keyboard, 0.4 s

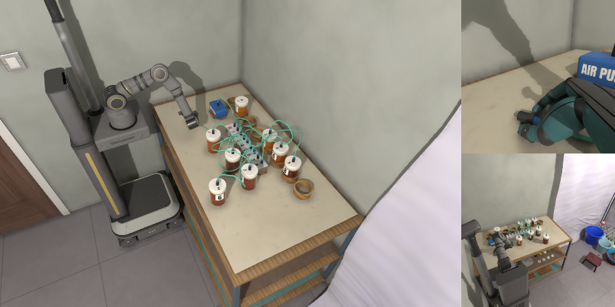R -259 1169 1409, -58 65 49, 61 -6 79, 14, tips 16 21 105, 13 58 106, 5 36 62. Base. Camera 1187, 0 73 68, 100 0 0

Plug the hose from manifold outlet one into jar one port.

> x14 thumb 0 3 0 index 0 -5 0
